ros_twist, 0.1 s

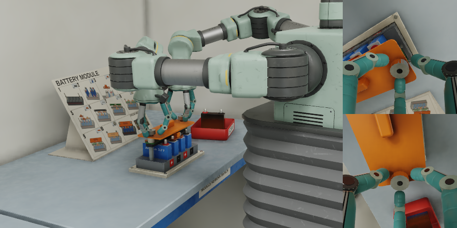R 578 -141 995, 0 1 -100, 82 -57 0, 37, tips 0 -26 147, 23 13 147, -23 13 147. L 550 57 993, 0 0 -100, -16 99 0, 38, tips 0 27 146, 23 -13 146, -23 -13 146. Base. Camera -409 1163 1392, 60 -76 -23, -79 -62 -2

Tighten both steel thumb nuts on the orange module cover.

right_twist: {linear: {x: 0.000, y: 0.000, z: 0.000}, angular: {x: 0.01, y: 0.03, z: 1.90}}
right_gripper: {position: 0.037}
right_thumb: {thumb_x: 0.000, thumb_y: 0.000, thumb_z: 0.000}
right_index: {index_x: 0.000, index_y: 0.000, index_z: 0.000}
right_middle: {middle_x: 0.000, middle_y: 0.000, middle_z: 0.000}
left_twist: {linear: {x: 0.000, y: 0.000, z: 0.000}, angular: {x: 0.03, y: 0.00, z: 1.90}}
left_gripper: {position: 0.038}
left_thumb: {thumb_x: 0.000, thumb_y: 0.000, thumb_z: 0.000}
left_index: {index_x: 0.000, index_y: 0.000, index_z: 0.000}
left_middle: {middle_x: 0.000, middle_y: 0.000, middle_z: 0.000}
cmd_vel: {linear: {x: 0.000, y: 0.000}, angular: {z: 0.00}}
